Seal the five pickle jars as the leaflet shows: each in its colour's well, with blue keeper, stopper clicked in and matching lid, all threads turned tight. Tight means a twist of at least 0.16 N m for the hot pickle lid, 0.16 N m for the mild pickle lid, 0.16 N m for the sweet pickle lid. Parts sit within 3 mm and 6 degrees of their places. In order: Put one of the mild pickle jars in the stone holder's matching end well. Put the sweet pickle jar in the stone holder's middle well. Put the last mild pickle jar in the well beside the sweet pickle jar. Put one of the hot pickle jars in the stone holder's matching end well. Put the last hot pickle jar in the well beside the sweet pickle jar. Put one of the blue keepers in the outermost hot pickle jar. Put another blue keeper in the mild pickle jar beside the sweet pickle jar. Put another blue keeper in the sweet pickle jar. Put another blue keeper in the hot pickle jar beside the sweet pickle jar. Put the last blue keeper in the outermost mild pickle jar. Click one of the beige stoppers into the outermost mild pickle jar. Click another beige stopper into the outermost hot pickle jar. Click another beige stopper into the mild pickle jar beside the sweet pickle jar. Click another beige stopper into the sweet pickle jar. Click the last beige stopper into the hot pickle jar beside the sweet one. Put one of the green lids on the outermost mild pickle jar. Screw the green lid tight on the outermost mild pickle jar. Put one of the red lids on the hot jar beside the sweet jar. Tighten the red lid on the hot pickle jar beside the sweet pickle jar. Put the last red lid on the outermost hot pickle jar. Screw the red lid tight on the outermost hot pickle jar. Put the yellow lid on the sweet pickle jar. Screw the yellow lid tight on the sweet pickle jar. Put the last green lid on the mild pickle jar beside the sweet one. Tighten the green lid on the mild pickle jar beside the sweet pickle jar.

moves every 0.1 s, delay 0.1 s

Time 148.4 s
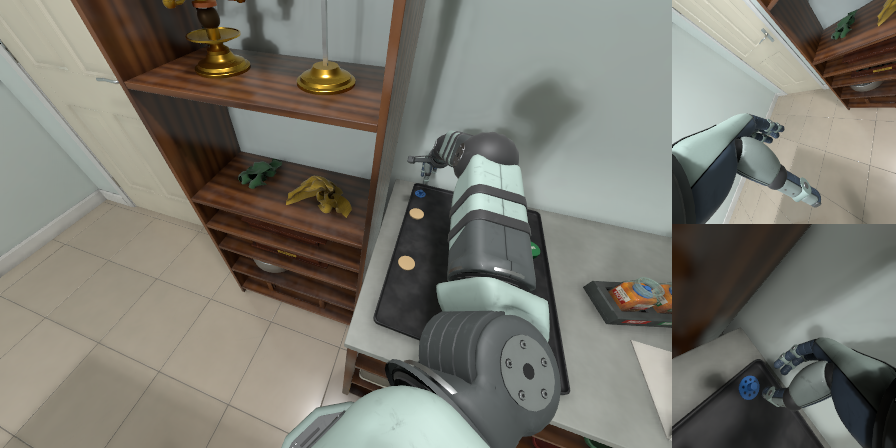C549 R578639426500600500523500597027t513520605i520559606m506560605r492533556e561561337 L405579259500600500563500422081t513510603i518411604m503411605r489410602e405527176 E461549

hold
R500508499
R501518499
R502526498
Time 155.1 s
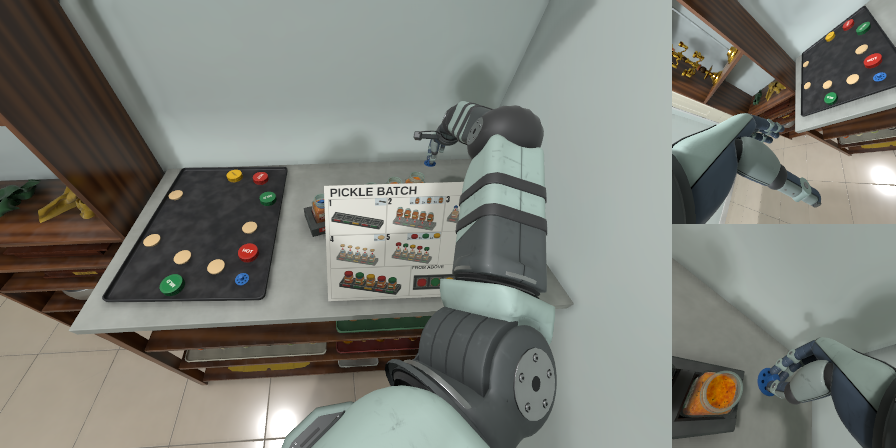C549 R578620426500600500523500597005t512529605i520547606m505547605r492534551e560549334 L404579259500600500563500422081t513510603i518411604m503411605r489410602e404528176 E461549

B481487491
B487492494
B494496497
hold
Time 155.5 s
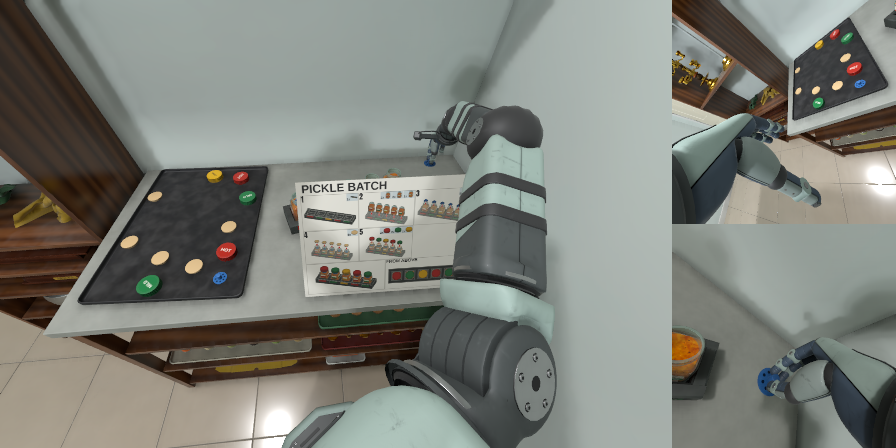C549 R577620427500600500523500597005t512529605i520547606m505547605r492534551e560549334 L404579259500600500563500422081t513510603i518411604m503411605r489410602e404528176 E461549

hold
hold
hold
hold
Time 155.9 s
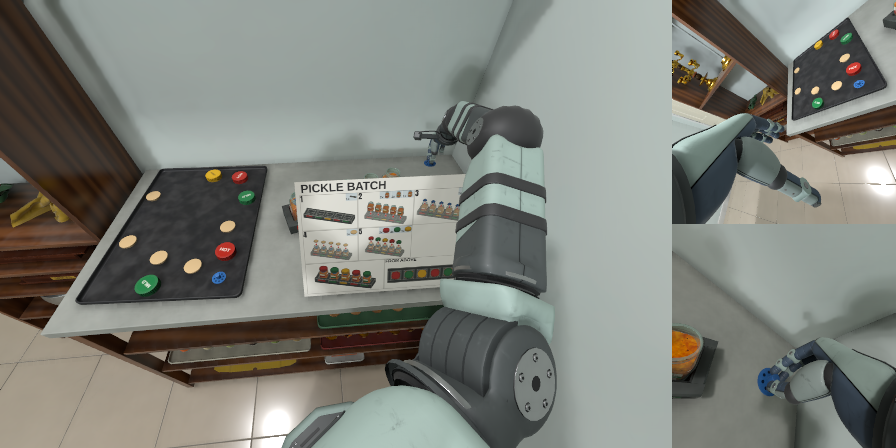C549 R578620426500600500523500597005t512529605i520547606m505547605r492534551e561549334 L405579259500600500563500422081t513510603i518411604m503411605r489410602e405527176 E461549

hold
hold
hold
R489497496
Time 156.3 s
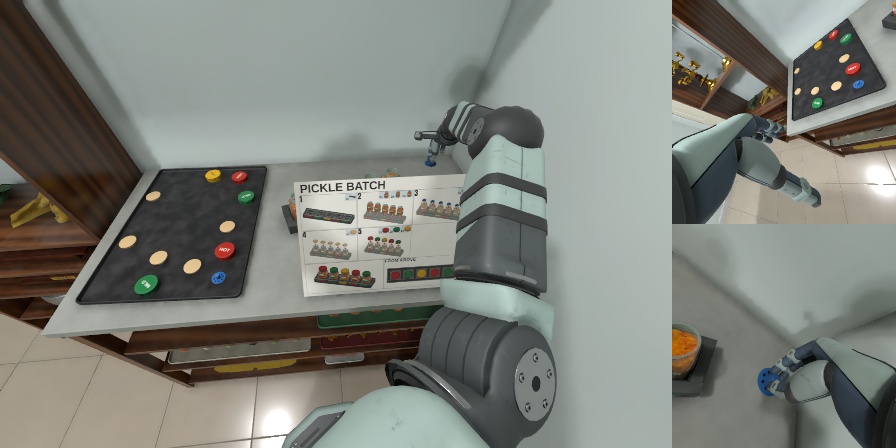C549 R578620426500600500523500597005t512529605i520547606m505547605r492534551e561549334 L405579259500600500563500422081t513510603i518411604m503411605r489410602e405527176 E461549

R478496494
R465493492500499500500
R456492491
R450492490500498500500
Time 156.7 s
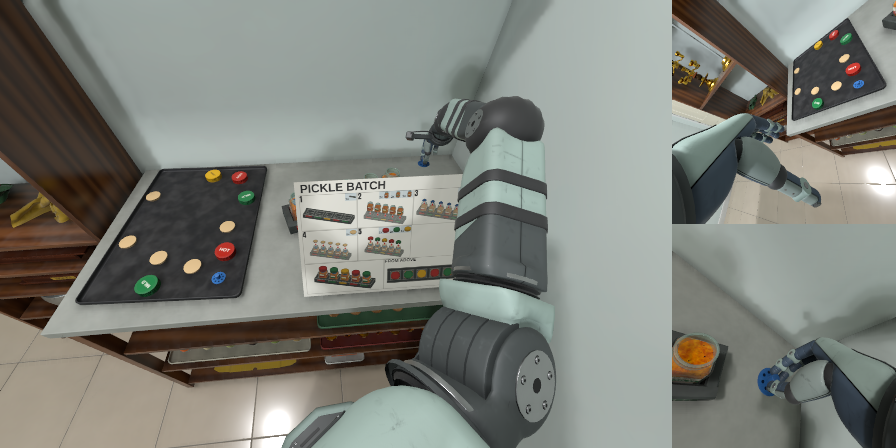C549 R570619425500600500523500597005t512529605i520547606m505547605r492534551e558545333 L405579259500600500563500422081t513510603i518411604m503411605r489410602e405527176 E461549

R447492489
R447492489500499500500
R447492489500499500500
R453493489
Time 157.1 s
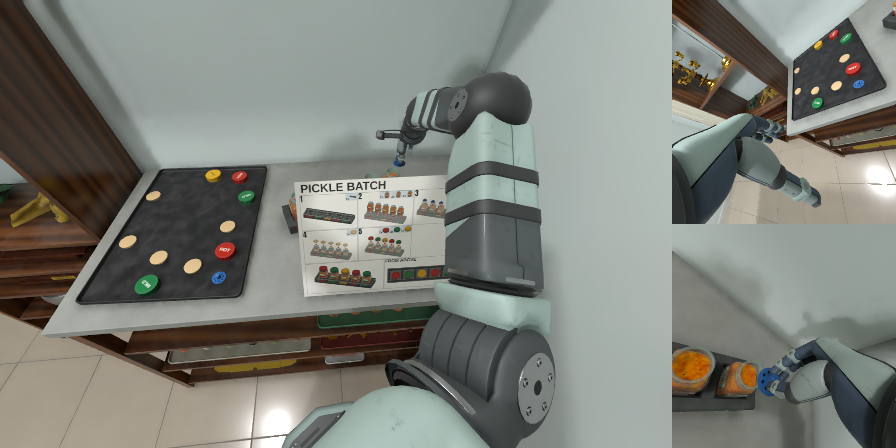C549 R549616421500600500521500598005t512529605i520547606m505547605r492534551e548537331 L405579259500600500563500422081t513510603i518411604m503411605r489410602e405527176 E461549

R460493491500499500500
R471495493
R481497495499499500500
R491498497
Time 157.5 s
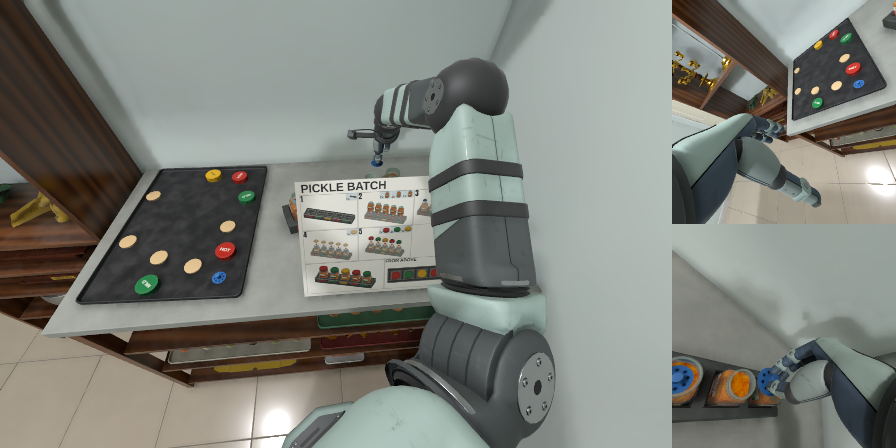C549 R532614418500600500520500598005t512529605i520547606m505547605r492534551e540534330 L405579259500600500563500422081t513510603i518411604m503411605r489410602e405527176 E461549

hold
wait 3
R501499499
R501499499501500500500
hold
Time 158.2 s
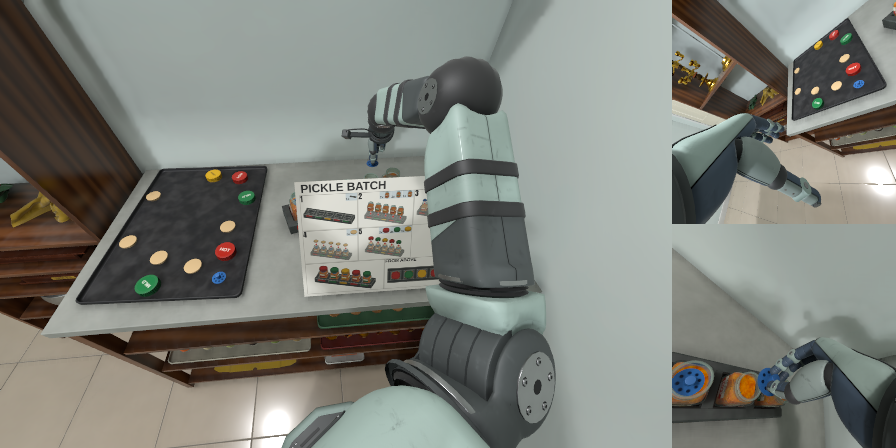C549 R530613418500600499519501598005t512529605i520547606m505547605r492534551e538534330 L405579259500600501563500422081t513510603i518411604m503411605r489410602e405527176 E461549

R501499499
hold
hold
R501511500501500502500
R502522501503500504500
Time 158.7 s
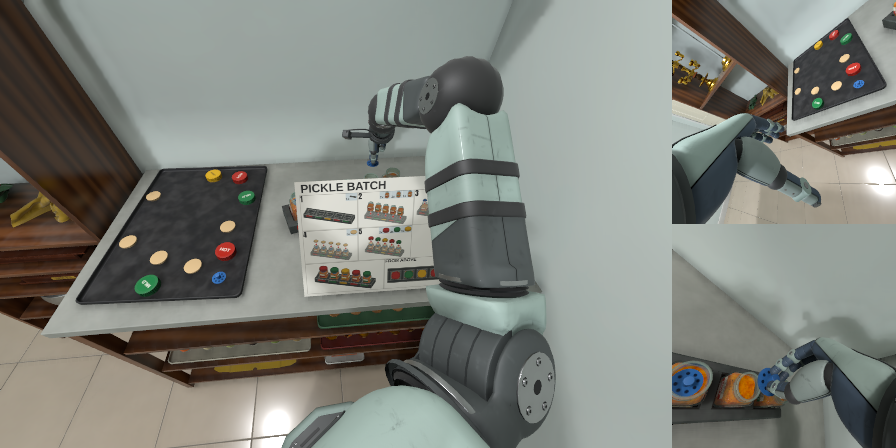C549 R530613418500600500519500598005t512529605i520547606m505547605r492534551e538534330 L405579259500600501563500422081t513510603i518411604m503411605r489410602e405527176 E461549

R503528501503500504500
R502524500502500503500
R501516499
hold
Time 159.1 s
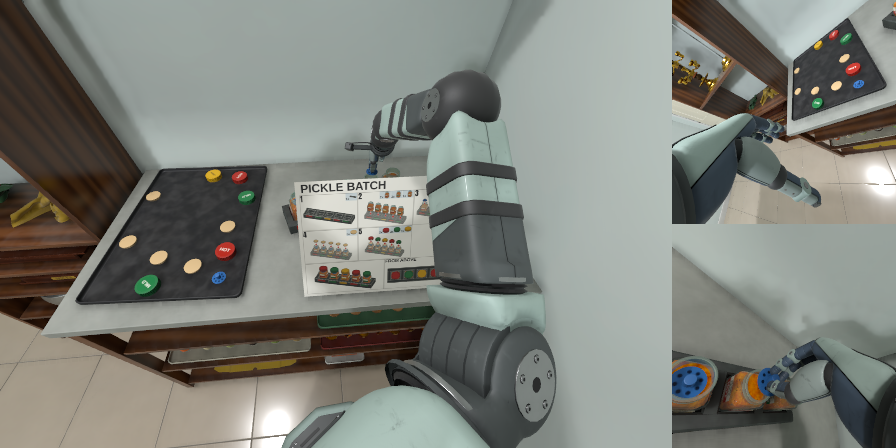C549 R531623419496600503519498598005t512529605i520547606m505547605r492534551e541538332 L405579259500600500563500422081t513510603i518411604m503411605r489410602e405527176 E461549

R500500499
hold
hold
hold
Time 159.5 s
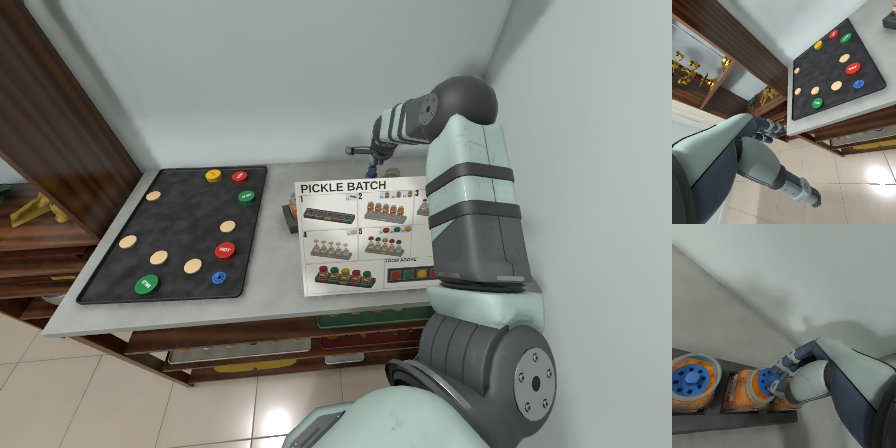C549 R531625419495600503519498598005t512529605i520547606m505547605r492534551e541540333 L405579259500600501563500422081t513510603i518411604m503411605r489410602e405527176 E461549

R500503498
R500507498
R500509498
R500509499
R500508499
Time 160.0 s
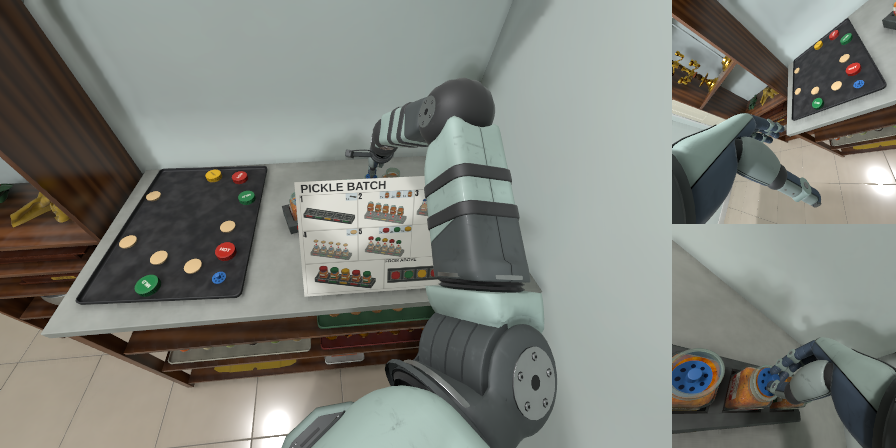C549 R531628419495600503519498598005t512529605i520547606m505547605r492534551e541541334 L405579259500600501563500422081t513510603i518411604m503411605r489410602e405527176 E461549

R500508499
hold
hold
hold
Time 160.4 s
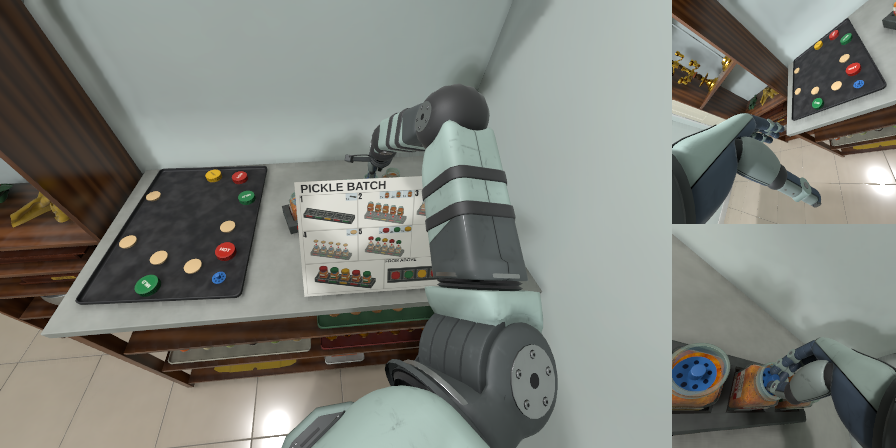C549 R530631419495600504519497598005t512529605i520547606m505546605r492534551e540543335 L405579259500600500563500422081t513510603i518411604m503411605r489410602e405527176 E461549

hold
R500499499t501503499i500498499
R500497499t500501500i500499500
Rt500499500i500501500m500501500
hold
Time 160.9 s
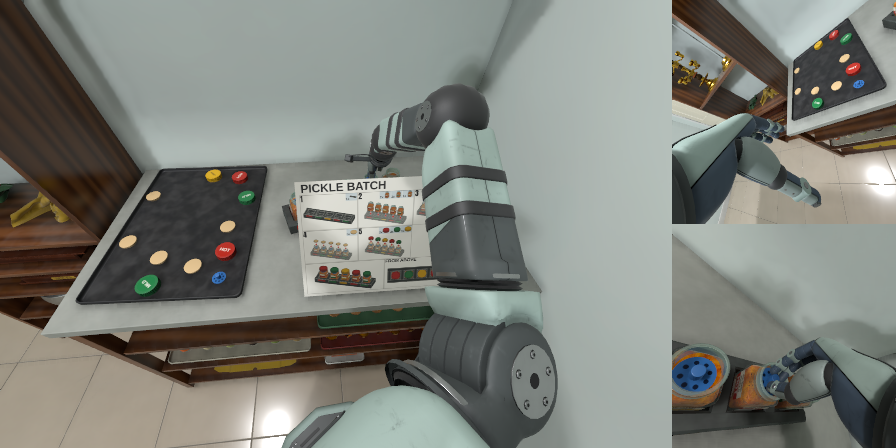C549 R530631419495600503519498598006t512528605i520547606m505547605r492534551e540543335 L405579259500600500563500422081t513510603i518411604m503411605r489410602e405527176 E461549

R500497498t500499500i500501500m500502500
R500494499t500499500i500502500m500502500
R500485499t500496500i500505500m500505500
R500475499r500500501
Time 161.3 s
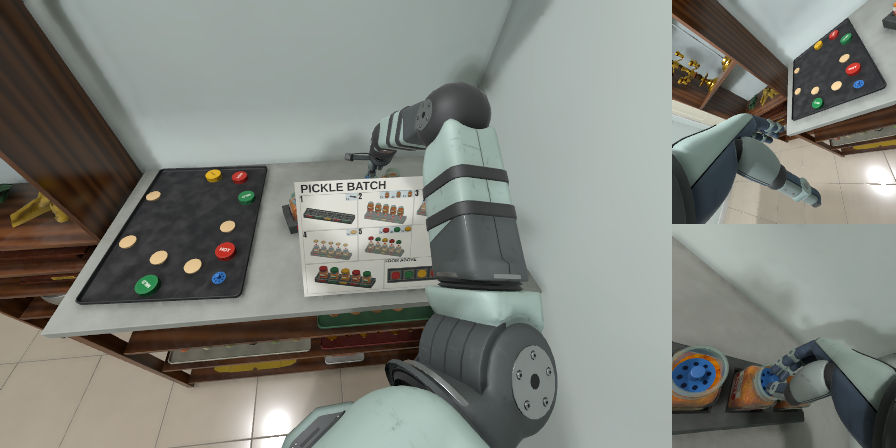C549 R530629419495600503519498598010t512527605i520549606m505549605r492534551e540542334 L405579259500600500563500422081t513510603i518411604m503411605r489410602e405527176 E461549

R500462498501498500500t501499500r500500502
R499453498500496500500r500499503
R493448495500493500500m500501500r500499503
R483450492500490499500
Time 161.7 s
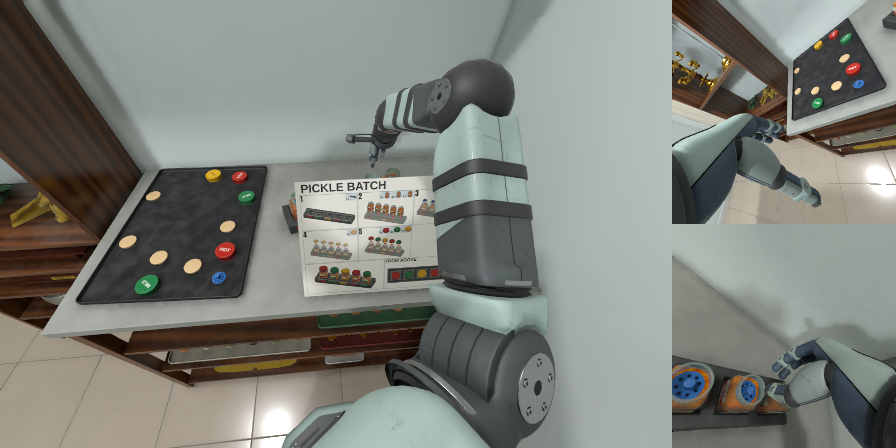C549 R530613418495600504515497599016t512525605i520553606m505553605r492534553e542534330 L405579259500600500563500422081t513510603i518411604m503411605r489410602e405527176 E461549

R468463486500488499500i500500499
R456479482500488499500
R449490479500488499500
R448496478500488499500r500500501
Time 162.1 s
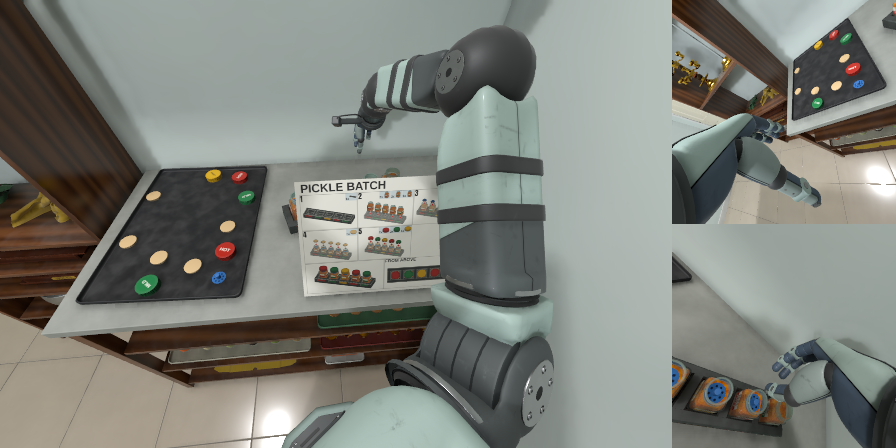C549 R515600413496600503499497600015t513525605i520553605m505553605r492533555e539526324 L405579259500600500563500422081t513510603i518411604m503411605r489410602e405527176 E461549

R449499478500488500500
R449500477500488500500
R450502476500488499500
R450504474500487499500
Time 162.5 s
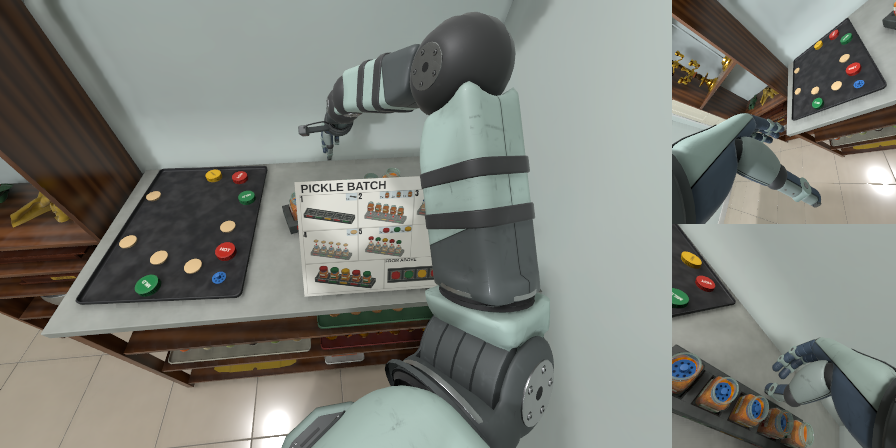C549 R494600404496600502482497598016t513525605i520553605m505553605r492533556e531523320 L405579259500600500563500422081t513510603i518411604m503411605r489410602e405527176 E461549

R451507472499487500500
R453509471500488500500
R455512469500488500500
R457514468500488499500
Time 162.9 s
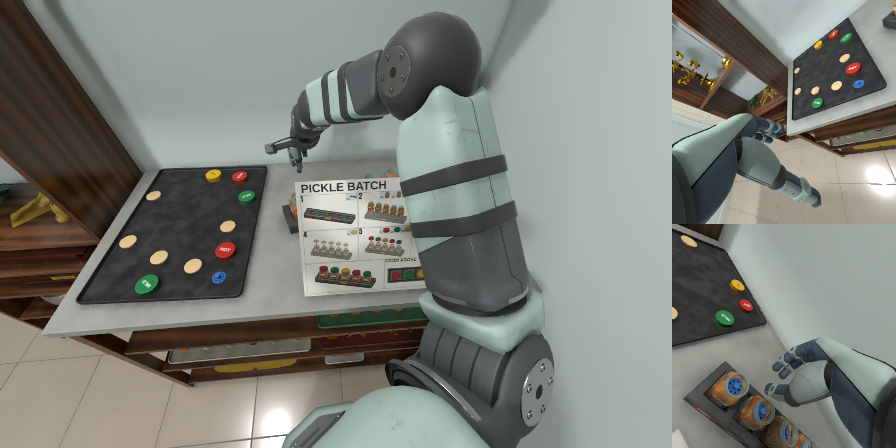C549 R474603393497600502464497593016t513525605i520553605m505553605r492533556e523522318 L405579259500600500563500422081t513510603i518411604m503411605r489410602e405527176 E461549

R459517466500488499500
R461518465500488500500
R463521463500487500500
R465522463500488500500
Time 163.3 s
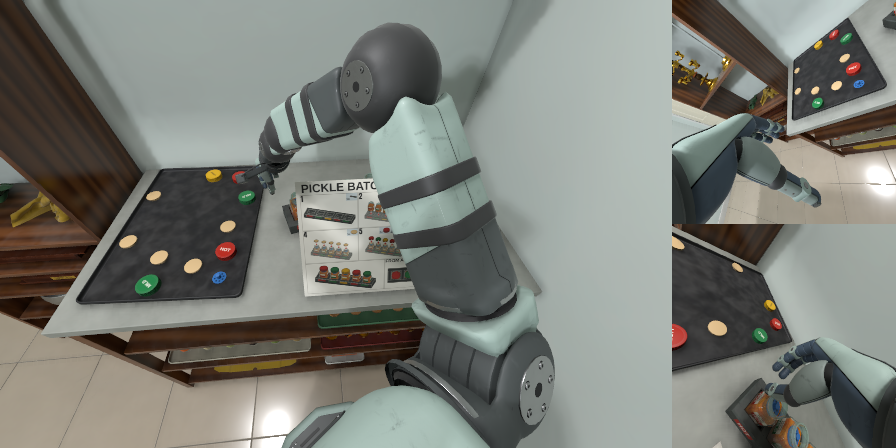C549 R456611379498600501449498586016t513525605i520553605m505553605r492533556e514523315 L405579259500600501563500422081t513510603i518411604m503411605r489410602e406527176 E461549

R467524462500488500500
R468525462500488500500
R470526462500488499500
R470526461500488499500
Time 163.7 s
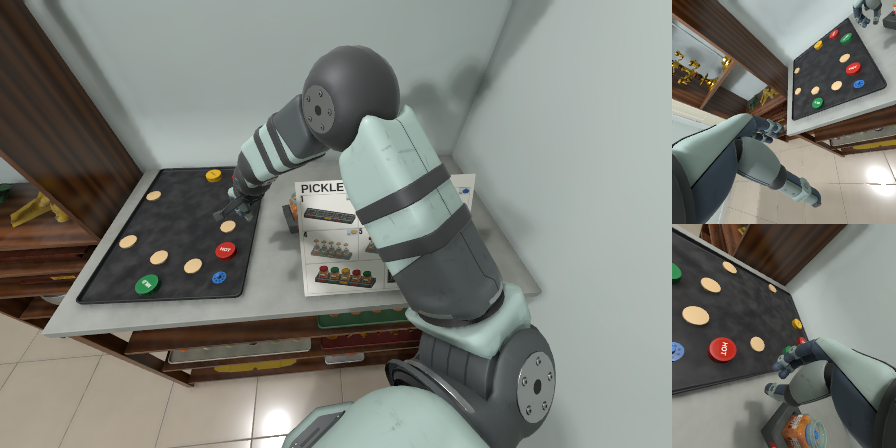C549 R442621363498600501434498575016t513525605i520553605m505553605r492533556e505527313 L405579259500600501563500422081t513510603i518411604m503411605r489410602e406527176 E461549

R470526461500488500500
R471527462499488500500
R474524465499489500500
R478520470500490500500
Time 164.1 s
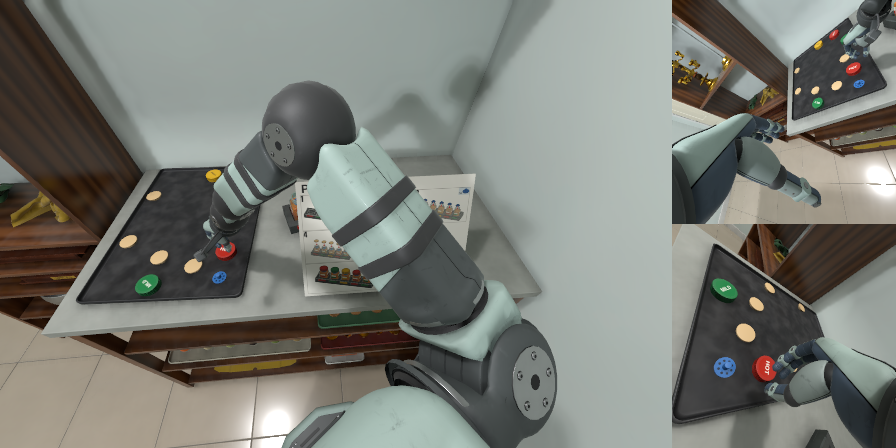C549 R429632348500600500422500563016t513525605i520553605m505553605r492533556e495533310 L405579259500600501563500422081t513510603i518411604m503411605r489410602e406527176 E461549

R483515478500493500500
R490510485500495500500
R496504492
hold
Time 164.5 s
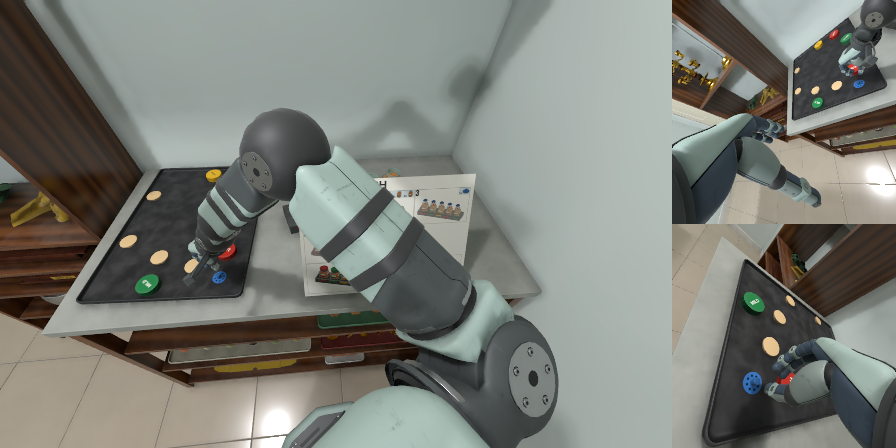C549 R423638339500600500417500555016t513525605i520553605m505553605r492533556e489538308 L405579259500600501563500422081t513510603i518411604m503411605r489410602e406527176 E461549

R501499500
hold
R501501501t500499499i500502500m500501500
R499509502t500496499i500505500m500505500
R498518503t500494500i500506500m500506500
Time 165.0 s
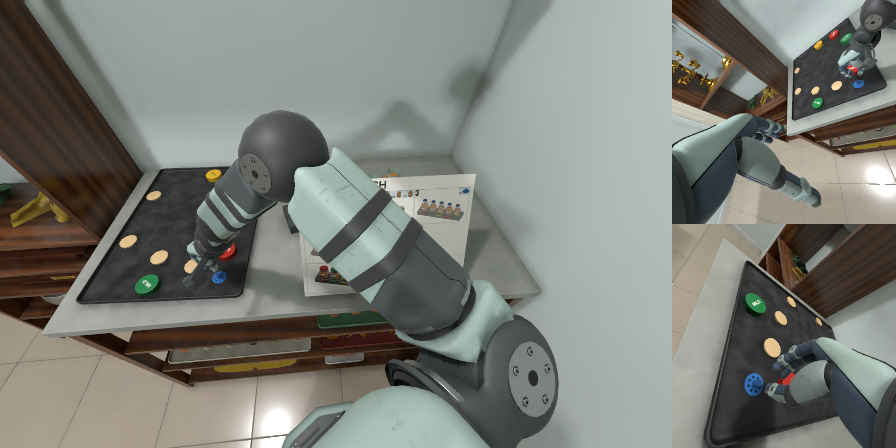C549 R422639339500600500417500555017t513525604i520554605m505554605r492533556e488539308 L405579259500600501563500422081t513510603i518411604m503411605r489410602e406527176 E461549

R497526504
R498528504
R499524502
R501515500
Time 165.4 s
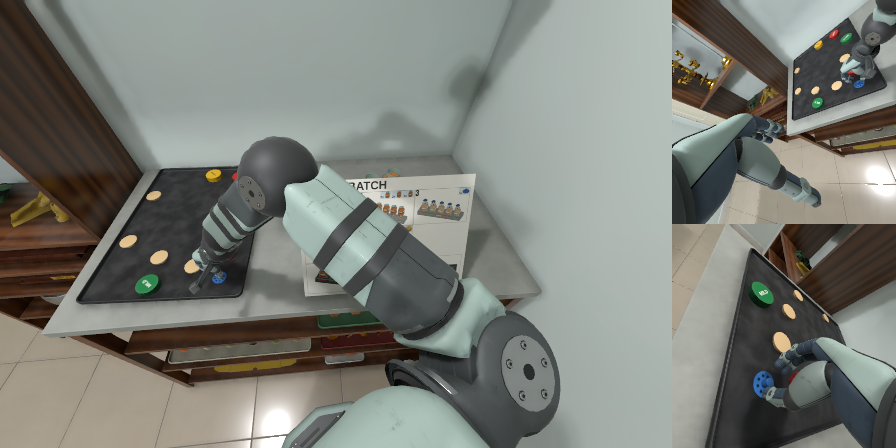C549 R421650341500600500416500555027t512519605i520559605m505559605r492533556e485547310 L405579259500600501563500422081t513510603i518411604m503411605r489410602e406527176 E461549

R501507500
R502503500
hold
hold
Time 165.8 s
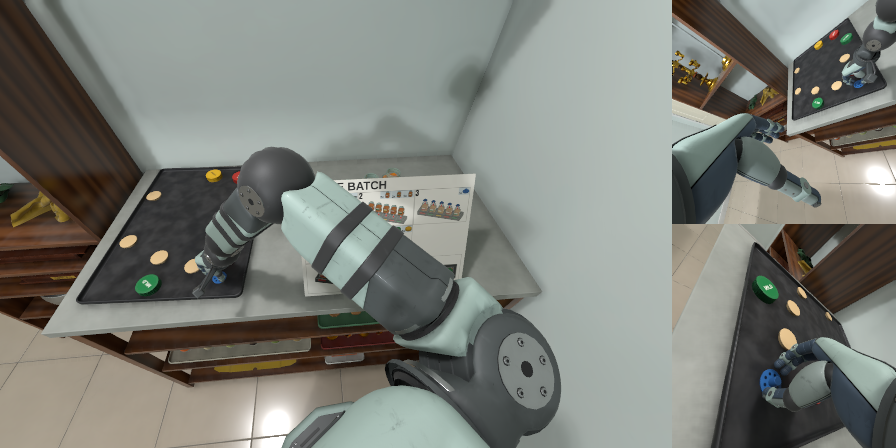C549 R420653341500600500416500555028t512519605i520559605m505559605r492533556e484551310 L405579259500600501563500422081t513510603i518411604m503411605r489410602e406527176 E461549

hold
hold
hold
R502499500
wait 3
R502499502t500505500i500498500m500496500
R503499504i500496500
Rm500496500
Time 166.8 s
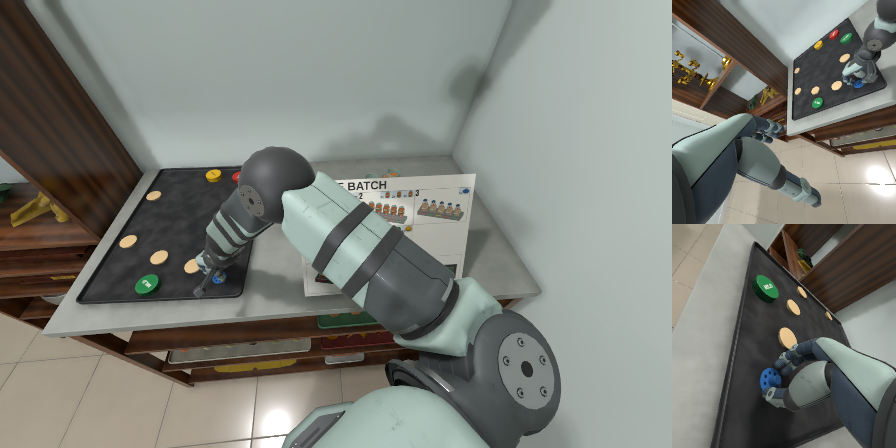C549 R421653341500600500416500555026t513520605i520559605m505559605r492533556e484550311 L405579259500600501563500422081t513510603i518411604m503411605r489410602e406527176 E461549

Rt500504499i499500500m500499499r500500499
Rt500506498i499499500m500497499r500500498
Rt500499500i500499500m500499500r500501500
Rt500499501i500499501r500500501
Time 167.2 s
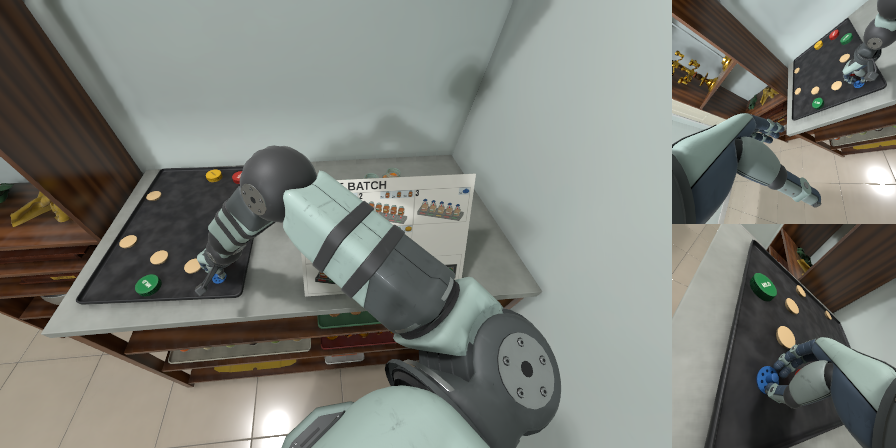C549 R421653342500600500416500555016t513527604i520556605m505554604r492533554e485551311 L405579259500600501563500422081t513510603i518411604m503411605r489410602e406527176 E461549

Rt500501501i500497500m500497501r500500501
Rt500504500i500495500m500496500
Rt500505500i500494500m500495500
Rt500505500i500495500m500495500
Rt500504500i500495500m500495500
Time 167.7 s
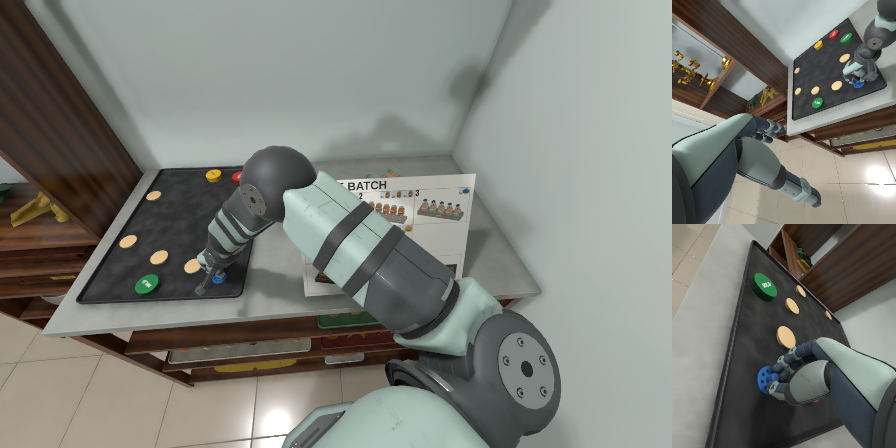C549 R421653342500600500416500555010t513528604i520551605m505550605r492534556e485551311 L405579259500600501563500422081t513510603i518411604m503411605r489410602e406527176 E461549

Rt500500499i500499500m500495500
Rt500502499i500498499m500499499
Rt501508498i499496499m500498499r500500499
Rt501507498i499497499m500500499r500500498
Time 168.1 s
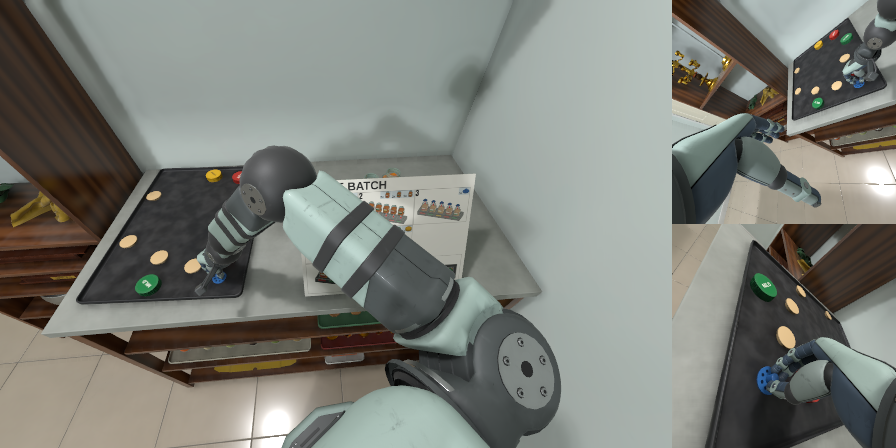C549 R421653342500600500416500555006t513529605i520549606m505546606r492534556e485551311 L405579259500600501563500422081t513510603i518411604m503411605r489410602e406527176 E461549

R502498500r500500497
R502493500t500505499m500499499
R501485500m500498499r500500498
R501473500r500501498
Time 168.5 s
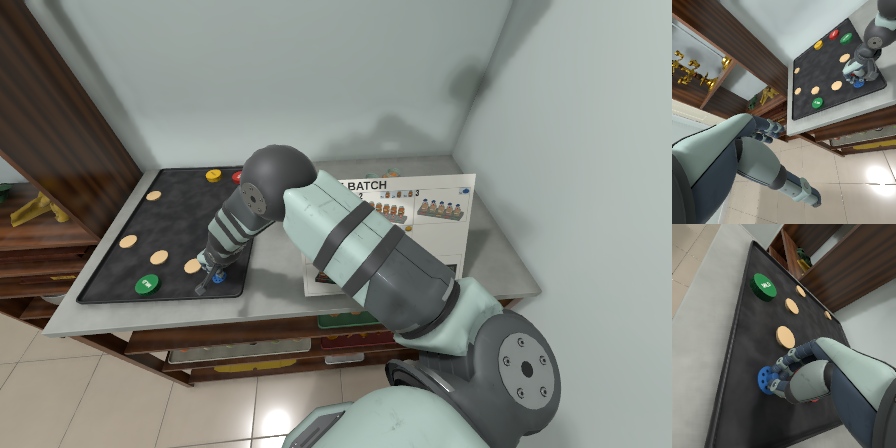C549 R421652342500600500416500555005t513530604i520549606m505547605r492534553e485550311 L405579259500600501563500422081t513510603i518411604m503411605r489410602e406527176 E461549

R503463502500501500500
R509457510500504500500e516472499
R515456521500508500500
R522465534500510500500t501505498
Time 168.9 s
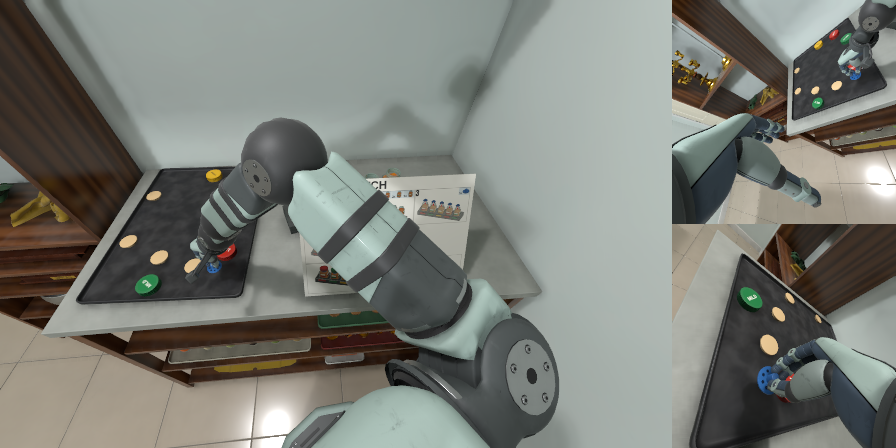C549 R423638344500600500418500557005t512530605i520549606m505547605r492535551e489540310 L405579259500600501563500422081t513510603i518411604m503411605r489410602e406527176 E461549

R528476543500511500500
R531484547500512500500i500496499
R531487548500512500500r500500499
R531487548500512500500
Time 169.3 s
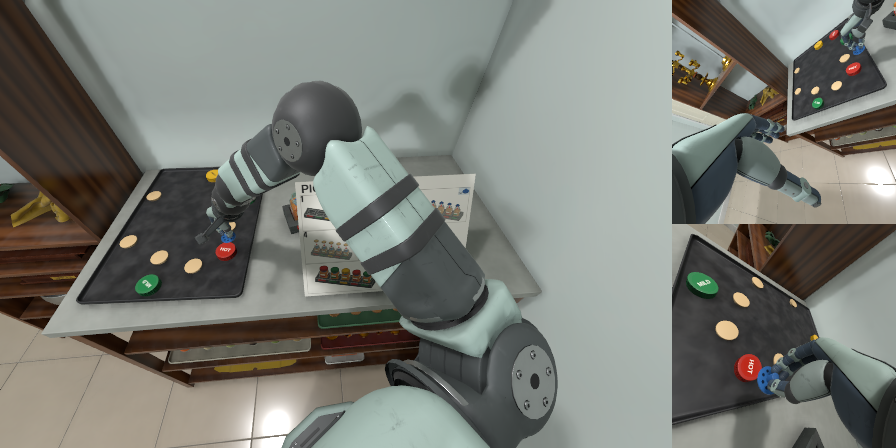C549 R433627360500600500428500569005t512530604i520549606m505547605r492535551e498534313 L405579259500600501563500422081t513510603i518411604m503411605r489410602e406527176 E461549

R532487548500512500500t501506499 L502499499
R533487548500512500500
R534488547500511500500
R536488545500511500500
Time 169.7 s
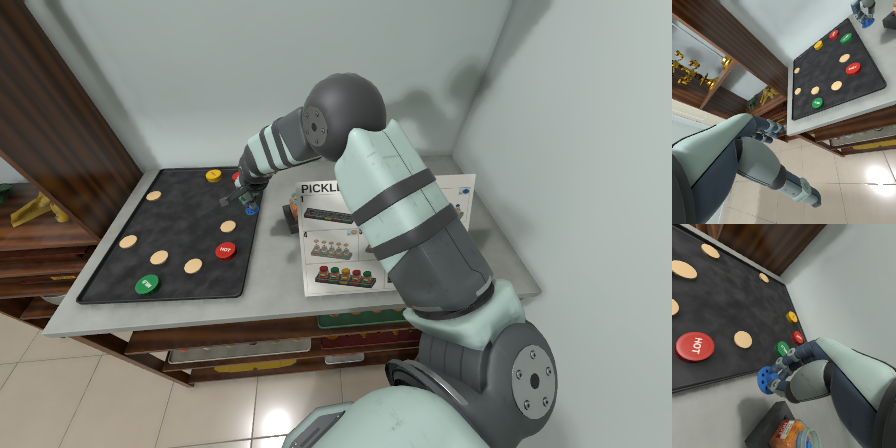C549 R445622380500600500441500581005t512531605i521549606m505547605r492535550e505534319 L405579259500600501563500422081t513510603i518411604m503411605r489410602e406527176 E461549

R539489542500512500500
R542490540501512500500
R544491537501512500500
R547491534500512500500
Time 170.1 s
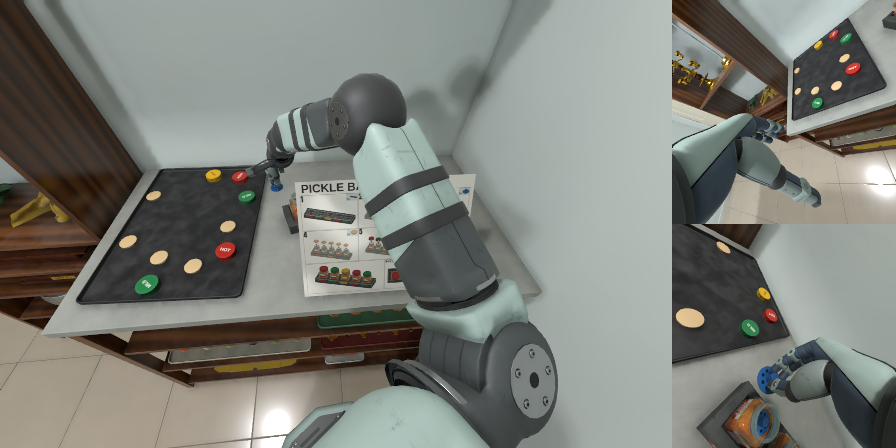C549 R461618398500600500455500589005t512531605i521549606m505547605r492535550e511536325 L405579259500600501563500422081t513510603i518411604m503411605r489410602e406527176 E461549

R549492531500512500500
R552493527500511500500
R553494523501511500500
R555496520501512500500
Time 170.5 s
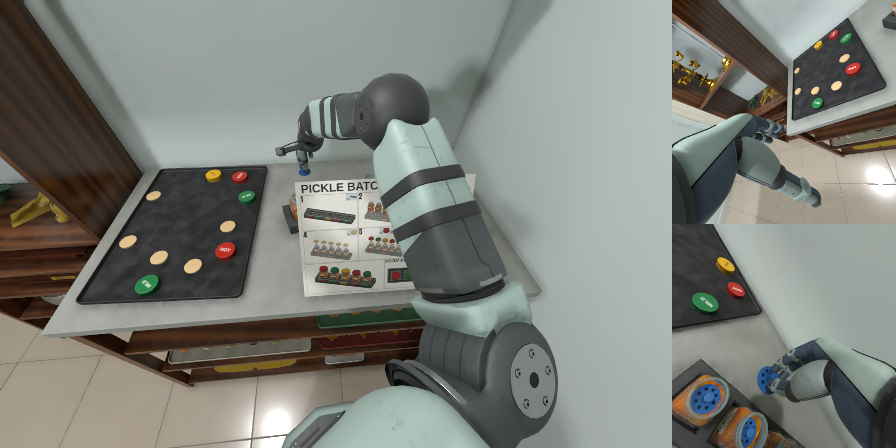C549 R481615411500600500470500596005t512531605i521549606m505547605r492535550e520537329 L405579259500600501563500422081t513510603i518411604m503411605r489410602e406527176 E461549

R556497517500512500500
R557498513500512500500
R558498511500512500500
R558499509500511499500
